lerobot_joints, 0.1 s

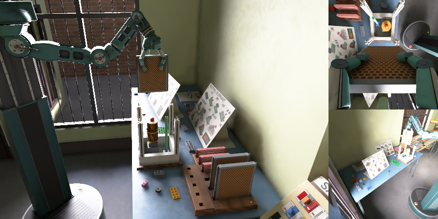R joints -53 71 67 -24 -103 -156, 469 442 1246, 1 -1 -100, -97 -26 -1, 51, tips 0 -47 152, 40 23 153, -6 4 149. Torso joints 747. Base. Camera 1207 -436 1565, -54 71 -44, 80 60 -1
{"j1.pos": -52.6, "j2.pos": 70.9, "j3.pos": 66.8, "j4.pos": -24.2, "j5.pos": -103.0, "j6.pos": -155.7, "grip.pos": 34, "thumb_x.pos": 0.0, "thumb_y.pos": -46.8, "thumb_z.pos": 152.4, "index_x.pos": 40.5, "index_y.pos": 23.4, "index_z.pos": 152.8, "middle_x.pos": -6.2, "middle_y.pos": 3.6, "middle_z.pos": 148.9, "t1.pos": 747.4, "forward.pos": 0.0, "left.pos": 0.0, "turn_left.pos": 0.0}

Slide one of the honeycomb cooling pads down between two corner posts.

{"j1.pos": -52.6, "j2.pos": 71.0, "j3.pos": 66.7, "j4.pos": -24.3, "j5.pos": -103.0, "j6.pos": -155.7, "grip.pos": 24, "thumb_x.pos": 0.0, "thumb_y.pos": -46.7, "thumb_z.pos": 152.3, "index_x.pos": 39.1, "index_y.pos": 22.9, "index_z.pos": 152.6, "middle_x.pos": 1.1, "middle_y.pos": -0.4, "middle_z.pos": 144.6, "t1.pos": 747.5, "forward.pos": 1.1, "left.pos": 0.0, "turn_left.pos": -0.1}
